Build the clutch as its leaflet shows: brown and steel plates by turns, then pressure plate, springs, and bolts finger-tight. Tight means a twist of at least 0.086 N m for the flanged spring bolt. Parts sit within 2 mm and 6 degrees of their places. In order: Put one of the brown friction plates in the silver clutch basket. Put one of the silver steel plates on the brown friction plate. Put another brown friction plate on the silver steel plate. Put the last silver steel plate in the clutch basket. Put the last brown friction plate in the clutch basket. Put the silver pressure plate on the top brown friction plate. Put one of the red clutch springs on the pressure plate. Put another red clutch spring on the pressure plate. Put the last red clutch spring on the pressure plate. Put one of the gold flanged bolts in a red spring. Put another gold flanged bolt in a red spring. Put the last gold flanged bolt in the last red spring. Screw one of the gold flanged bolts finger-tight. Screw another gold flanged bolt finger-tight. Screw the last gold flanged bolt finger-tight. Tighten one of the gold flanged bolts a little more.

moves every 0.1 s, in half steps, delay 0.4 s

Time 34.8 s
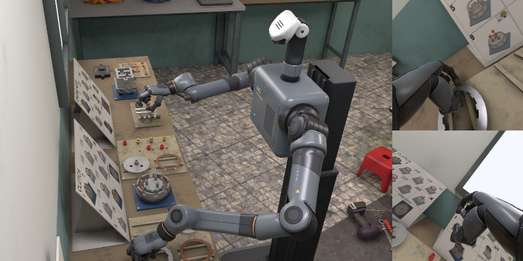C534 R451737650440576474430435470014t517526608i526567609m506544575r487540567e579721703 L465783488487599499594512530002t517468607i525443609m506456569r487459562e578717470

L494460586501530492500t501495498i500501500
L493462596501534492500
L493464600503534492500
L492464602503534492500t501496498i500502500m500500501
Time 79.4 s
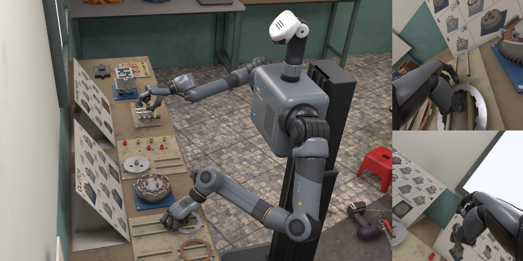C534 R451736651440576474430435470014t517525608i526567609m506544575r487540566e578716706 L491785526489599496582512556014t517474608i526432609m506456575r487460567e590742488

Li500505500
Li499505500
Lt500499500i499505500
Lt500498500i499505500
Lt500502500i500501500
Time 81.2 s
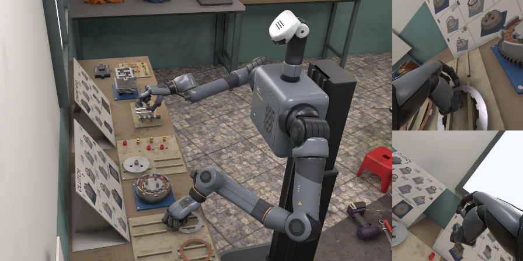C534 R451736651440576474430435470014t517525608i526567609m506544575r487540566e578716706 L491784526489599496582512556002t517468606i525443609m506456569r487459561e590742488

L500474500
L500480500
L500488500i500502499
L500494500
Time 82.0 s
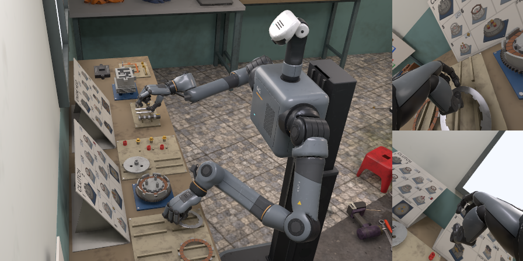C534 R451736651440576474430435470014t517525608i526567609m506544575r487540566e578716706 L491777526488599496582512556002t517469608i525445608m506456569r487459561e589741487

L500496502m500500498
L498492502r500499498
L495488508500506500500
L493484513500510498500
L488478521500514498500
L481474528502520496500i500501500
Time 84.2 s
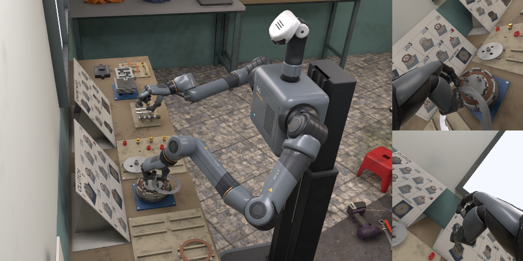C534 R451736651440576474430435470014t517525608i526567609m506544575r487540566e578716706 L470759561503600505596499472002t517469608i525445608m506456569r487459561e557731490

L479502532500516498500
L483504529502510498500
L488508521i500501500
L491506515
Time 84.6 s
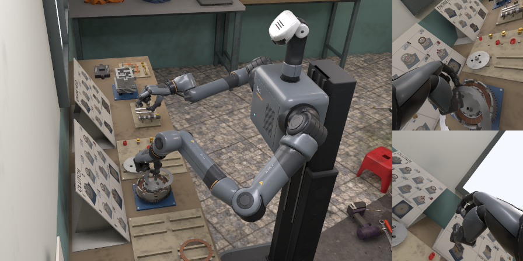C534 R451736651440576474430435470014t517525608i526567609m506544575r487540566e578716706 L465759570507600506588497453002t517469608i525445608m506456569r487459561e547727495

L495504510m500500499
L497502506
hold
hold
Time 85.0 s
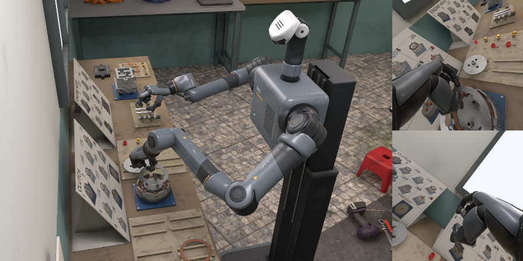C534 R451737651440576474430435470014t517525608i526567609m506544575r487540566e578716706 L460760576509599506584496445002t517469608i525445608m506456569r487459561e542725500

Lm500500501
hold
L500500500
L500504500
L500510498502502502500
L500518498504502502500
L500526498506500503500
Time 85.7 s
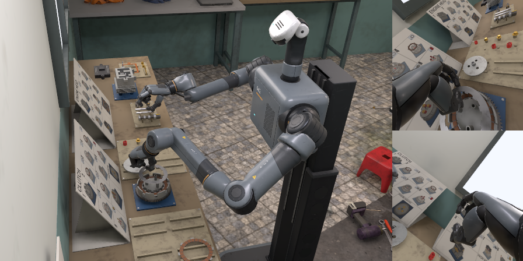C534 R451736651440576474430435470014t517525608i526567609m506544575r487540566e578716706 L460761578508599506584496446002t517469608i525445608m506456569r487459561e541725501

L502528498504500502500
L502524498502500502500
L500522498
L500522500
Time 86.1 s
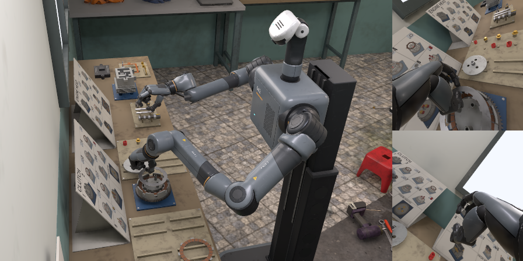C534 R451736651440576474430435470014t517525608i526567609m506544575r487540566e578716706 L459764578507599508583499445002t517469608i525445608m506456569r487459561e542726501

L500520500
L500516500
L500508500t500499499i500501500
L500504500t500501500i500499500
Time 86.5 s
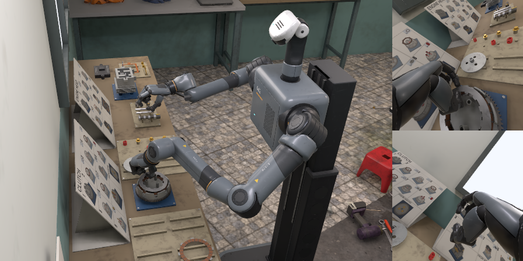C534 R451736651440576474430435470014t517525608i526567609m506544575r487540566e578716706 L459769577506599510583500445002t517469608i525445608m506456569r487459561e545729501

Lt500502500i500498500
Lt500502500i500497500
Lt500503500i500496500
Lt500505500i501491501m500500501r500500501
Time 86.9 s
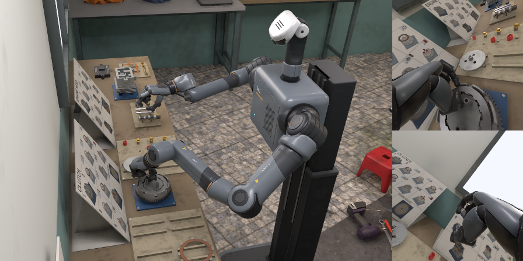C534 R451736651440576474430435470014t517525608i526567609m506544575r487540566e578716706 L459772577506599510583500445002t517469608i525445608m506456569r487459561e545730502

Lt500505500i501488501m500500503r500501503
Lt501502500i501488501m500500504r500501504
Li501491501m500500504r500501504
L500500500i500499501
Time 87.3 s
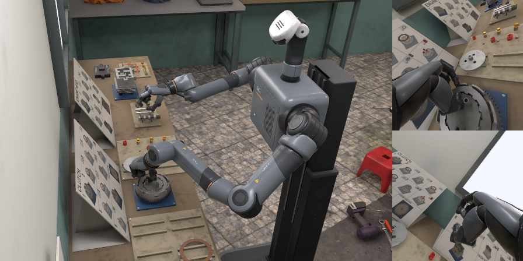C534 R451736651440576474430435470014t517525608i526567609m506544575r487540566e578716706 L459773577506599510584500445005t517471607i525443608m506456569r487459561e545730502

Li500503500
L502492500i500504500
L502482500e497490492
L500468496
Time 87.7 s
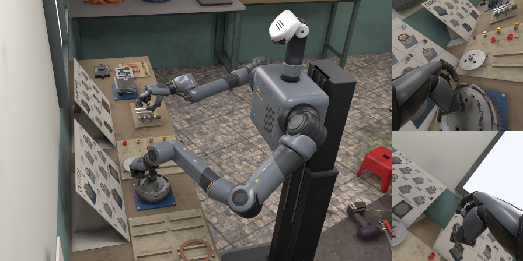C534 R451736651440576474430435470014t517525608i526567609m506544575r487540566e578716706 L459773577506599509584500445016t517475607i526429609m506456573r487460565e545730502

L503458490500496500500
L513456473500490500500
L522462454498484500500
L533476429498474500500
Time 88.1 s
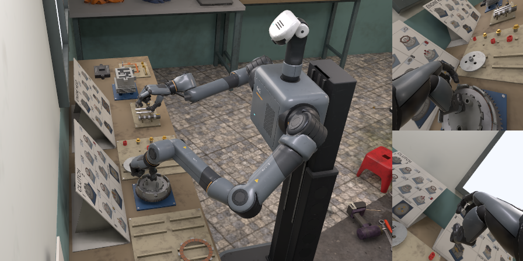C534 R451736651440576474430435470014t517525608i526567609m506544575r487540566e578716706 L460770577506599509583500445014t517475607i526433609m506456574r487460566e545729501

L541492407496466500500
L546504394496462500500
L551512390496458500500
L553518386494456499500
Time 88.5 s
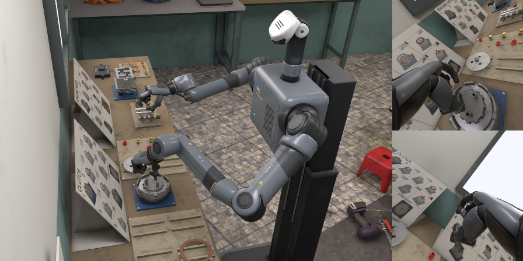C534 R451737651440576474430435470014t517525608i526567609m506544575r487540566e578716706 L462762572505599509587500451014t517475607i526433609m506456574r487460566e547728496

L551520386494458499500
L551522386494458499500e586492462
L551522384494456499500e585486468
L551522382494456499500e583486476
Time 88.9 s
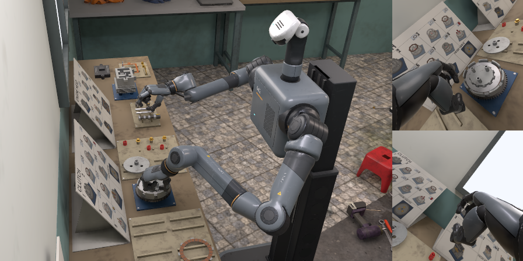C534 R451736651440576474431435470014t517525608i526567609m506544575r487540566e578716706 L473762546501600508598500482014t517475607i526433609m506456574r487460566e564730484

L551522386494456499500e578484481
L548524394496460500500
L543528404496466498500
L535528425496476498500
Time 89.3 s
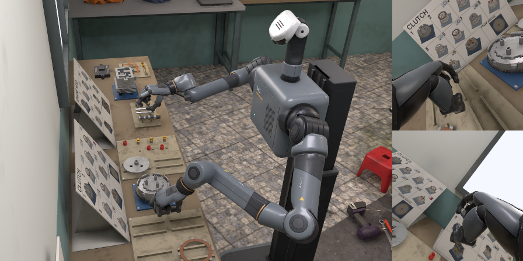C534 R451736651440576474430435470014t517525608i526567609m506544575r487540566e578716706 L485766521499600504599500515014t518475607i526433609m506456574r487460566e584729476

L523526446496484500500
L513520469
L507512487
L503508494
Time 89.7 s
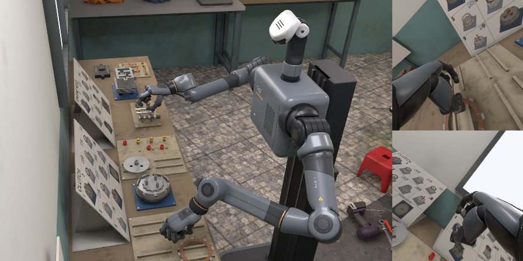C534 R451736651440576474431435470014t517525608i526567609m506544575r487540566e578716706 L495772499499600501591500541014t517475607i526433609m506456574r487460566e600726473

hold
L500500500
hold
hold
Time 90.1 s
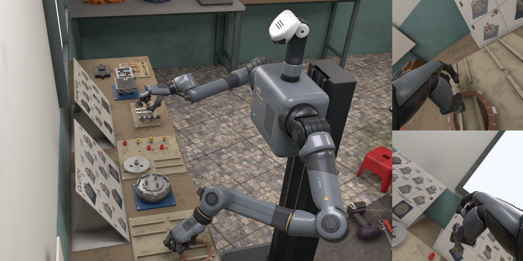C534 R451736651440576474430435470014t517525608i526567609m506544575r487540566e578716706 L497775493499600500589501546014t517475607i526433609m506456574r487460566e605725473

hold
L500506502
L500514502
L502524502
L502530502500502498500
L500528502
L500524502
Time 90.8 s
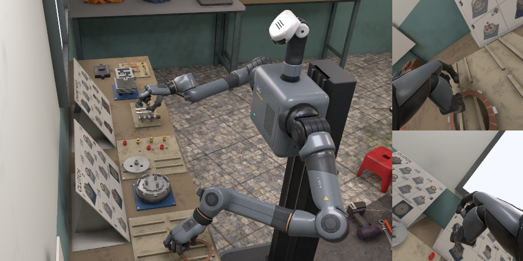C534 R451736651440576474430435470014t517525608i526567609m506544575r487540566e578716706 L497776493499600500589501546014t518475607i526433609m506456574r487460566e605725473

L500516500
hold
L500502500
Lt500499500i500503500
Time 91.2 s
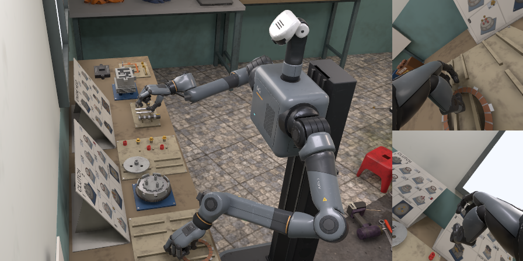C534 R451736651440576474430435470014t517525608i526567609m506544575r487540566e578716706 L497782493500600500589500545014t518475607i526433609m506456574r487460566e605727474

Lt500497500i500505500
Lt500497500
Lt500497500i500505500
Lt500497500i500505500
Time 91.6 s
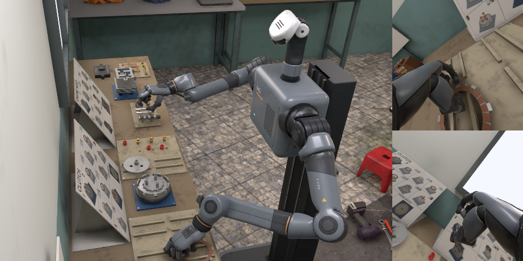C534 R451736651440576474430435470014t517525608i526567609m506544575r487540566e578716706 L497784493500600500589500545014t517475607i526433609m506456574r487460566e605728475

Li500505500
Lt500497500i500505500
Lt500501499i500501499
Lt500499499i500503498m500500499r500500499
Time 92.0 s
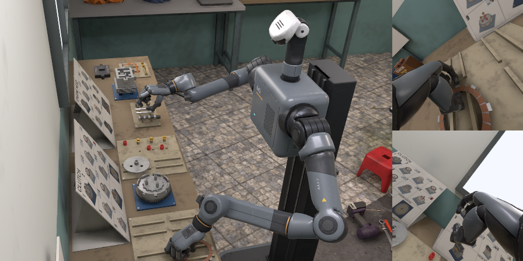C534 R451736651440576474430435470014t517525608i526567609m506544575r487540566e578716706 L497784494500600500589500545009t518472607i525437609m506456574r487460566e605728475

Lt501498499m500500497r500500497
Lt501496499i500504498
Lm500500497r500500497
Lm500500497r500500498
Lm500500497r500499498
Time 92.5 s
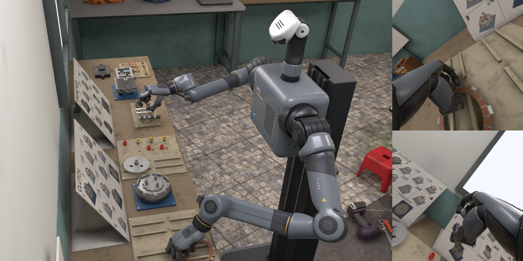C534 R451736651440576474430435470014t517525608i526567609m506544575r487540566e578716706 L497784493500600500589500545006t517471607i525442609m506456574r487460566e605728475

Lr500499498
hold
hold
hold
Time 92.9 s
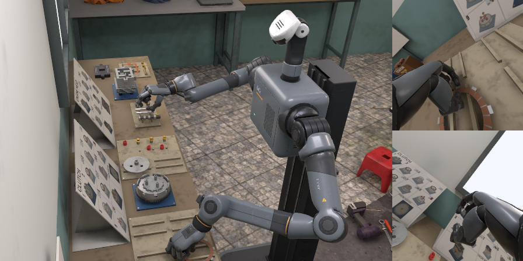C534 R451736651440576474430435470014t517525608i526567609m506544575r487540566e578716706 L497784493500600500589500545005t517470607i525442609m506456570r487460562e605728475

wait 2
L498494500
L498488500
L495478508500502500500e495490491
L492468517500506500500e487488489
L482464537500512500500
L473462554500518500500
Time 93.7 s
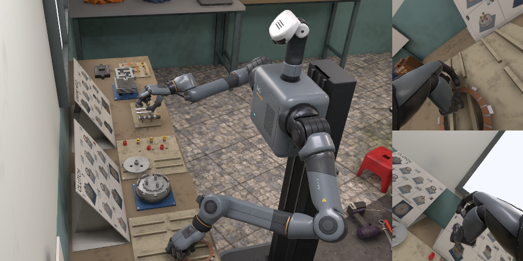C534 R451736651440576474430435470014t517525608i526567609m506544575r487540566e578716706 L497784493500600500589500545005t517470607i525442609m506456568r487459561e605728475

L465462571500522500500
L458462582500526500500
L456466588500530500500
L457466588500530500500
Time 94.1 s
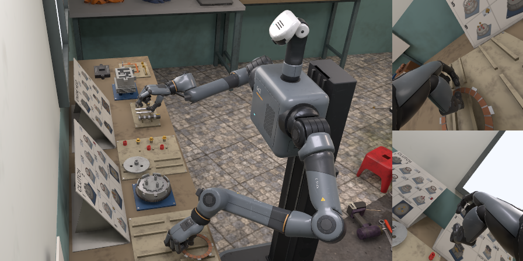C534 R451736651440576474431435470014t517525608i526567609m506544575r487540566e578716706 L495777498500600500591500540005t517470608i525443608m506456568r487459561e602726473

L458466588502528498500e424504515
L455468590502528500500e422500519
L455474592500528500500
L453480594500528500500
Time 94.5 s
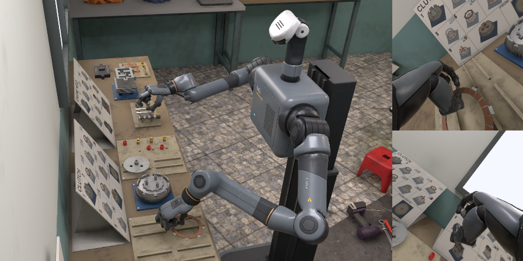C534 R451736651440576474430435470014t517525608i526567609m506544575r487540566e578716706 L486769515500600499598500522005t517470608i525443608m506456568r487459561e589729475

L453484598502528500500
R500500500500500502500 L452488600502526500500
L453490598500524500500t501495498i500503500
R500500500500500500500 L455492592500522502500
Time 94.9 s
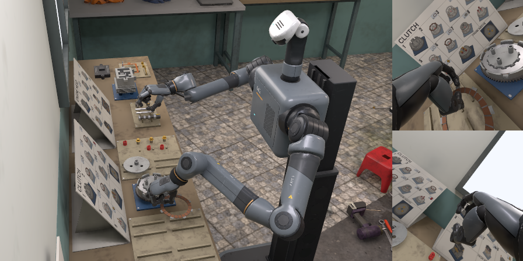C534 R451736651440576474430435470014t517525608i526567609m506544575r487540566e578716706 L477763535500600499600500500005t517470608i525443608m506456568r487459561e572730480

L460498581502518502500
R502500500 L467504569502514500500
L475508550500508500500
L483512533
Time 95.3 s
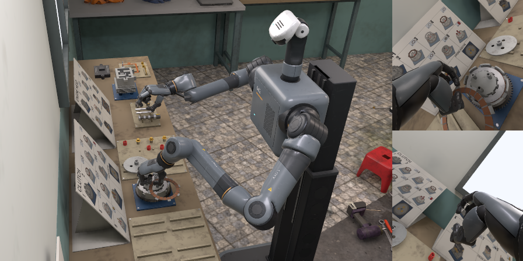C534 R451736651439575474431434470014t517525608i526567609m506544575r487540566e578717706 L466760557501600499598499480005t517470608i525443608m506456568r487459561e554730491

L490510517502500502500
L495506508
L500502504
hold
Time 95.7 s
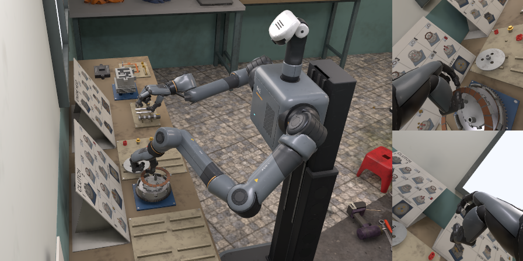C534 R451737651440575474431434470014t517525608i526567609m506544575r487540566e578717706 L458761572501600499595499469005t517470608i525443609m506456568r487459561e544729502

L500500500
hold
L500502500
L500506500500502502500
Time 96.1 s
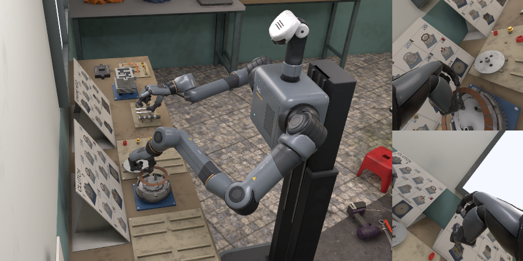C534 R451737651440575474431434470014t517525608i526567609m506544575r487540566e578717706 L457762575500600500595500469005t517470608i525443609m506456568r487459561e543729504

L500510502500502504500
L500518502499500506500
L500524502499500506500e506506499
L498524502500500504500
L498522500
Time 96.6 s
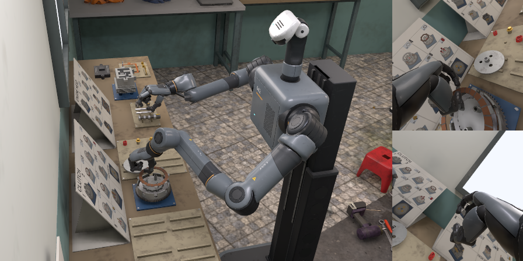C534 R451737651440575474431434470014t517525608i526567609m506544575r487540566e578717706 L457763575499600500595501469005t517470608i525443609m506456568r487459561e543729504

L500520500
L500520500t501496499
L500514500t500499500i500501500
L500506500t500501500i500499500
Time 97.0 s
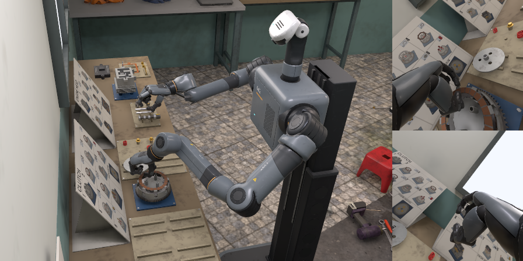C534 R451737651440575474431434470014t517525608i526567609m506544575r487540566e578717706 L456768575496600499595504469005t517470608i525443609m506456568r487459561e544731504

Lt500502500i500498500
Lt500502500i500498500
Lt500505500i501493500m500500502r500500502
Li501492500m500500504r500501504
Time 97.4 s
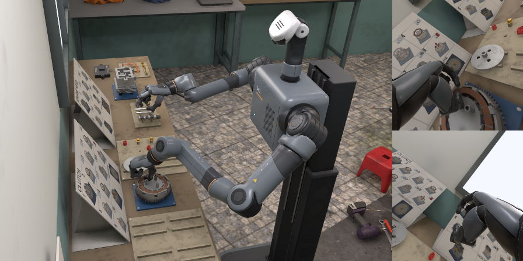C534 R451737651440575474431434470014t517525608i526567609m506544575r487540566e578717706 L456772575496600499595504469005t517471608i525443609m506456568r487459561e545732505

Lt500502500m500500505r500501505
Lt500499500m500500504
Lr500500502
hold
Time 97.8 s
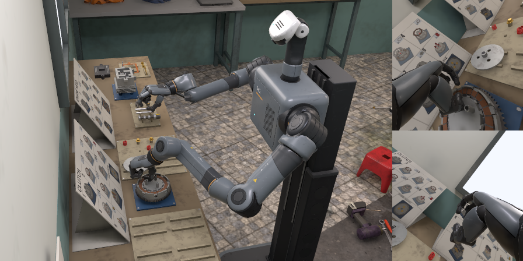C534 R451737651440575474431434470014t517525608i526567609m506544575r487540566e578717706 L456772575496600499595504469011t517474608i525437609m506456570r487459562e545732505

Lm500500501r500500501
Rt500498504i500504506
Rt499488512i501516514
Rt499474515i502529514
Rt500469510i502529508
Rt501476503i502521501
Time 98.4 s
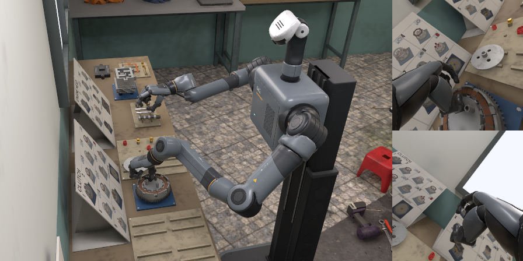C534 R451737651440575474431434470014t517525608i526567609m506544575r487540566e578717706 L456772575496600499595504469013t517474608i526433610m506456575r487460566e545732505

hold
Rt500494499
hold
R500500498t500502500i499494501
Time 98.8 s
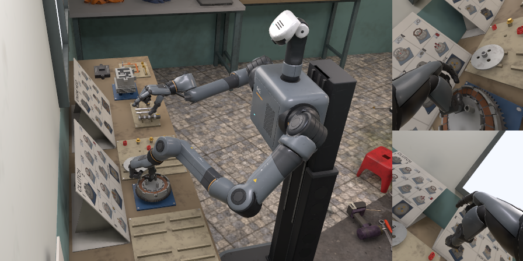C534 R451737651440575474431434470060t516496624i528600625m506544575r487540566e578717706 L456772575496600499595504469013t517474608i526433610m506456575r487460567e545732505

R499506492502498496500t500508502i499487502 L502494500
R496512482507494491500t500514502i498485501 L502486500
R493526463512488483500t500512501i499487500 L500472496
R491538447516482475500t500508500i499489500 L501462492500500502500
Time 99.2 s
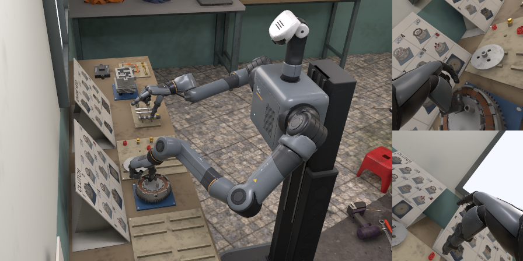C534 R451737651440575474431434470071t517487622i529605624m506544575r487540566e578717706 L456772575496600499595504469013t517474608i526433610m506456575r487460567e545732505

R490542441519480472500i499488500 L506462482502498504500
R490544441521480472500t500504498i499488500 L511466471501496506500
R491542443521480474500t500509500i499489500 L516468461501496508500
R491538447519482474500t500511500i500495500e405444481 L518470454501494508500
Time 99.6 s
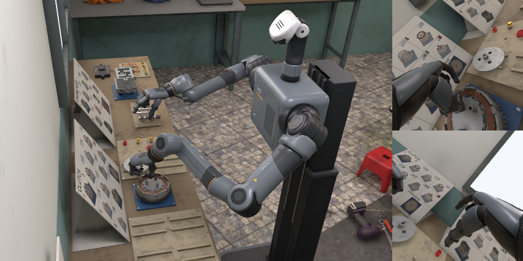C534 R450741645449582475427443461048t517502626i527587625m506544575r487540566e572711709 L456767575495600499595504469013t517474608i526433610m506456575r487460567e545731504

R490536453516484475500t500511500i500496500e420482474 L521478444501494510500
R490536453516484475500t500509500e430514471 L524480440503494512500
R491542445518482476500t500509500i500498500e429536463 L531478425502492516500
R492548433519480474500t500501500i500495499e424546453 L537474403504488520500
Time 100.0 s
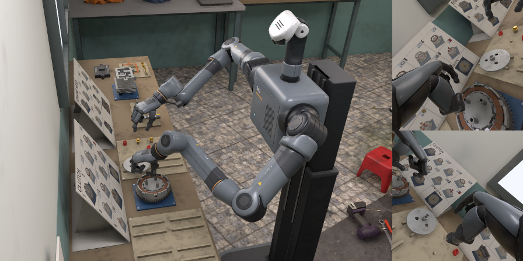C534 R448750633468593482425463445036t517507624i526574625m506544575r487540566e549692711 L458761570490600500595509471013t517474608i526433610m506456575r487460567e548731499

R492544437514484479500t500499500i500499500 L543472389504488522500
R495534451509488487500t500500499 L545472386504488522500e612480438
R499522472505494494500t500505499i500498499 L545472388504488522500e615472449
R499512488t500504500i500501500 L545472390502488524500e618472463
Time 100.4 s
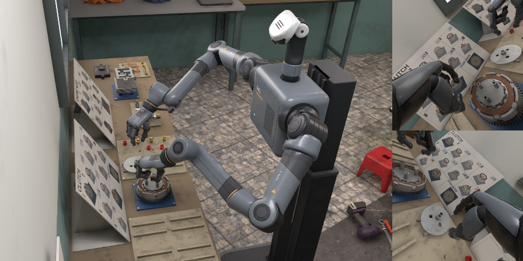C534 R446761621491599493429489431021t517520624i526570625m506544575r487540566e533694704 L465754553478598501595521478013t517474608i526433610m506456575r487460567e560731488

R500506498i500498500 L545472390502486524500e619472475
Ri500503501 L545474390504486522500e615474491
Ri500502500 L543474388504488522500
R498500500i500502500 L543474386504488524500
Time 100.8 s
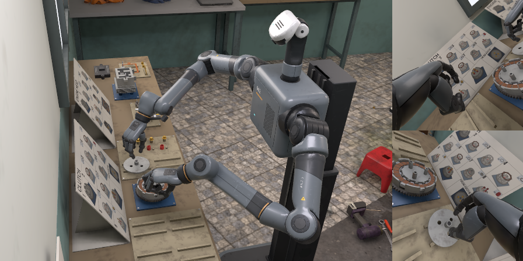C534 R446768612501600499434500425018t517522623i525567624m506544575r487540566e522702695 L474748528461592501591539487013t517474608i526433610m506456575r487460567e585728475

R498500498 L540478395502486522500
L535482409502488518500
L527486430503490514500
L516492453501494508500
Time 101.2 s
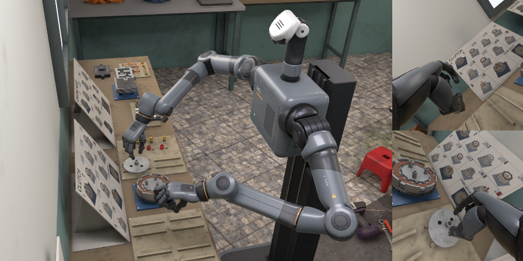C534 R446768612500600499434499425018t517523624i526570625m506544575r487540566e522703695 L483741504445584500584554496013t517474608i526433610m506456575r487460567e610722472

L508498477500496504500
L503500490
hold
hold
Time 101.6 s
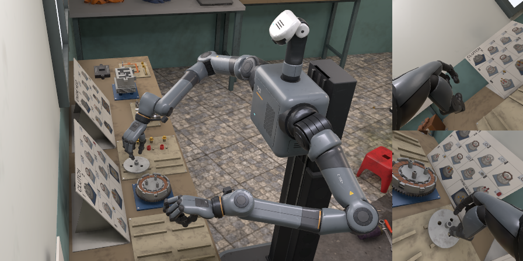C534 R446768612500600499434499425018t517523624i526570625m506544575r487540566e522703695 L489737487435576497576565504013t517474608i526433610m506456575r487460567e626722479

R500506500502502500500
R500514500502504500500
R500524502500506500500
R500530502500506500500
